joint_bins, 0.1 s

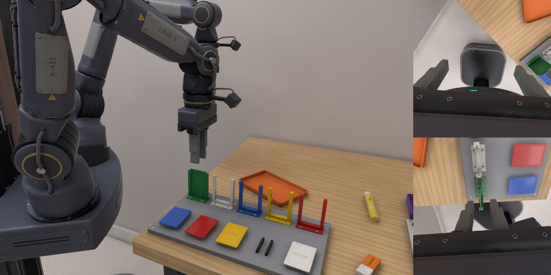R joints 0 13 17 113 -26 63 67, 379 -176 131, -1 0 -100, -60 -80 1, 26. L joints -36 28 -5 81 -15 82 35, 444 40 231, 0 0 -100, 0 -100 0, 110. Torso joints 436. Camera 256 -840 409, 20 92 -33, 98 -21 0

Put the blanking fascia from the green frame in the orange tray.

128 129 128 128 127 127 129 62 128 128 128 128 128 128 128 255 128
